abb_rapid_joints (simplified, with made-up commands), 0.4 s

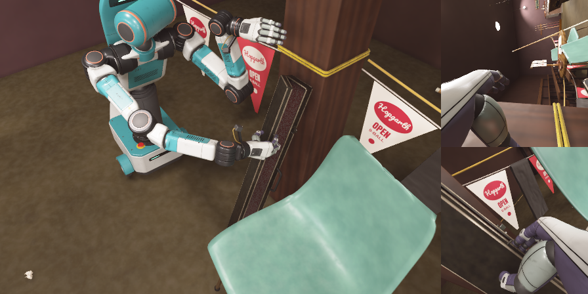R joints 100 -1 -74 40 135 -50 11, 724 226 643, -57 78 -26, 82 54 -16, 40, tips 15 20 122, 22 75 123, 4 75 123, -12 76 119, -28 77 107. L joints 87 14 -5 129 -13 -100 -43, 638 308 966, 57 75 -33, -77 37 -52, 93, tips 15 25 115, 21 -118 110, 3 -119 114, -12 -120 110, -29 -115 88. Torso joints 23. Camera 1444 -438 1583, -59 37 -72, 55 83 -3
T_ROB_R: MoveAbsJ [100.0,-0.8,-73.6,40.0,135.1,-50.2,10.8], v10, fine, tool0;
T_ROB_R: g_MoveTo 40.0;
T_ROB_R: Set_thumb [15.1,19.8,122.2];
T_ROB_R: Set_index [21.6,74.6,123.1];
T_ROB_R: Set_middle [3.9,75.0,122.7];
T_ROB_R: Set_ring [-12.5,75.6,119.5];
T_ROB_R: Set_little [-27.8,77.0,107.3];
T_ROB_L: MoveAbsJ [87.5,14.2,-5.4,129.3,-13.0,-99.8,-43.3], v10, fine, tool0;
T_ROB_L: g_MoveTo 93.1;
T_ROB_L: Set_thumb [14.5,25.1,115.4];
T_ROB_L: Set_index [21.4,-117.9,110.2];
T_ROB_L: Set_middle [3.5,-118.6,114.2];
T_ROB_L: Set_ring [-12.3,-119.8,110.5];
T_ROB_L: Set_little [-28.9,-114.5,88.2];
Set_torso [22.9];

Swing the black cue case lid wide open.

T_ROB_R: MoveAbsJ [98.5,2.9,-73.7,47.6,134.3,-44.9,12.7], v80, fine, tool0;
T_ROB_R: g_MoveTo 39.6;
T_ROB_R: Set_thumb [14.9,19.8,121.7];
T_ROB_R: Set_index [20.6,74.6,123.1];
T_ROB_R: Set_middle [4.0,74.7,122.8];
T_ROB_R: Set_ring [-12.5,75.4,119.4];
T_ROB_R: Set_little [-27.0,76.7,107.6];
T_ROB_L: MoveAbsJ [87.8,14.2,-5.6,129.2,-13.2,-99.9,-43.3], v10, fine, tool0;
T_ROB_L: Set_thumb [13.9,25.1,115.3];
T_ROB_L: Set_index [20.9,-118.2,110.1];
T_ROB_L: Set_middle [3.5,-118.6,114.1];
T_ROB_L: Set_ring [-12.1,-119.9,110.2];
T_ROB_L: Set_little [-28.6,-114.5,88.3];
